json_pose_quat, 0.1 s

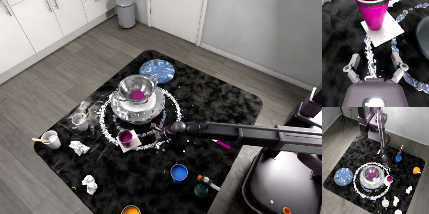R 536 -831 39, 51 -65 -56, -79 -61 -1, 70. Camera 960 -447 1058, -50 -35 -79, -58 82 0
{"arm": {"position": [0.536, -0.831, 0.039], "rotation": [0.204, 0.793, -0.389, 0.423], "gripper": 0.070}}

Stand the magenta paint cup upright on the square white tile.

{"done": true}
